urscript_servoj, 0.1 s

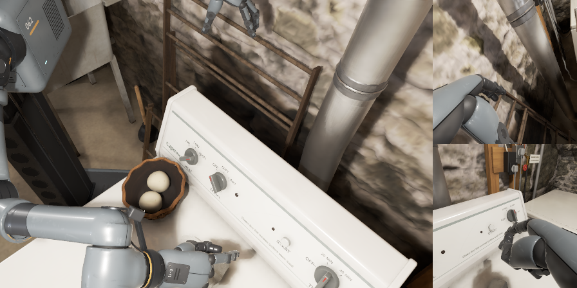R joints 9 57 21 86 80 -72 16, 572 -528 178, 16 56 -81, 96 -26 0, 0, tips 35 77 94, 30 110 121, 6 40 65, -13 37 60. L joints 107 46 -79 81 -99 78 -120, 606 -22 342, 0 0 -100, -100 0 0, 96, tips 17 13 122, 29 -106 123, 6 -107 125, -18 -107 121. Torso joints 747. Camera 620 -794 883, -4 61 -79, 100 5 -1
servoj([0.1498, 0.9943, 0.3725, 1.5074, 1.3917, -1.2564, 0.2728]) # right
rq_move(255) # right
set_thumb([0.035, 0.077, 0.094]) # right
set_index([0.030, 0.110, 0.121]) # right
set_middle([0.006, 0.040, 0.065]) # right
set_ring([-0.013, 0.037, 0.060]) # right
servoj([1.8745, 0.8005, -1.3729, 1.4069, -1.7330, 1.3530, -2.0965]) # left
rq_move(0) # left
set_thumb([0.017, 0.013, 0.122]) # left
set_index([0.029, -0.106, 0.123]) # left
set_middle([0.006, -0.107, 0.125]) # left
set_ring([-0.018, -0.107, 0.121]) # left
set_torso([0.747])

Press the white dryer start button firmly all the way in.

servoj([0.2663, 0.9191, 0.2993, 1.3522, 1.3840, -1.1726, 0.2737]) # right
set_thumb([0.035, 0.077, 0.095]) # right
set_index([0.029, 0.110, 0.121]) # right
set_ring([-0.013, 0.037, 0.059]) # right
servoj([1.8742, 0.8015, -1.3725, 1.4073, -1.7319, 1.3535, -2.0973]) # left
